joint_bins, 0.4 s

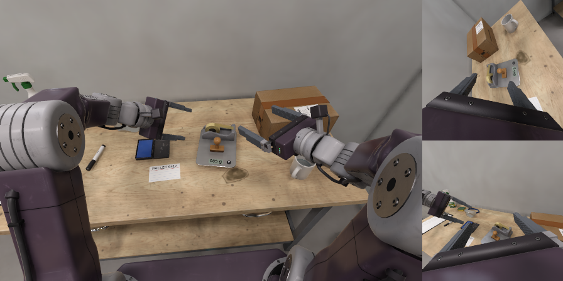R joints 32 -4 146 102 56 32, 447 -180 356, 84 43 -33, 49 -86 12, 110. L joints 3 27 103 70 45 2, 544 37 268, 42 -64 -64, -63 30 -71, 83. Torso joints 764. Camera 20 -7 773, 66 -6 -75, -9 -100 0

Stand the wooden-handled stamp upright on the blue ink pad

128 128 128 128 128 128 255 111 150 97 99 123 109 183 128
